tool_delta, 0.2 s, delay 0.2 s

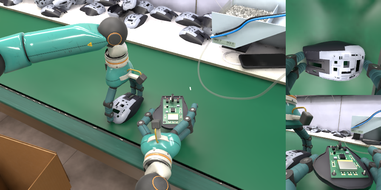R 23 547 571, 16 4 99, 98 -14 -15, 85, tips 0 -35 146, 12 73 147, -12 60 147. L -92 597 670, 2 100 2, -58 2 -82, 108, tips 0 65 146, 12 -61 147, -12 -60 147. Camera 618, -4 65 76, 100 6 0

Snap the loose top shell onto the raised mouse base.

R500499501499500500485t500530491i500500500m500457498 L500500485500500500484t500486502i500511501m500510501
